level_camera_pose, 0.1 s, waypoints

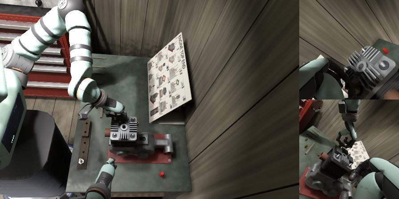R -39 716 146, 7 98 20, 34 -21 91, 14, tips 14 20 91, 14 58 92, 6 36 62. L -33 752 367, 4 100 0, -100 4 -2, 3, tips 14 -27 90, 15 -49 91, 6 -37 57. Base. Camera 1797, 11 85 52, 99 -13 0
R490679287507598520534479591014t500500500i500500500m500500500 L492688342504600500400504498003t500500500i500500500m500500500 B500500500

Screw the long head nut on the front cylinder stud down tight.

R490679286507598519535479591014 L492688342503600497423505564000t501492497i502508496m500500497
